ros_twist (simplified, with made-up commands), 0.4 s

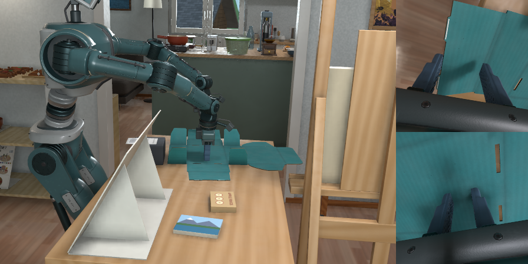R 512 -37 17, -1 16 -99, 0 -99 -16, 28. L 511 267 39, 1 -9 -100, 1 -100 9, 55. Base. Camera 413 -1687 590, 4 96 -28, 100 -3 2

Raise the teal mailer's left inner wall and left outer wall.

right_twist: {linear: {x: 0.000, y: 0.000, z: 0.000}, angular: {x: 0.00, y: 0.00, z: 0.00}}
right_gripper: {position: 0.028}
left_twist: {linear: {x: 0.000, y: -0.059, z: 0.077}, angular: {x: -0.37, y: 0.00, z: -0.01}}
left_gripper: {position: 0.054}
cmd_vel: {linear: {x: 0.000, y: 0.000}, angular: {z: 0.000}}
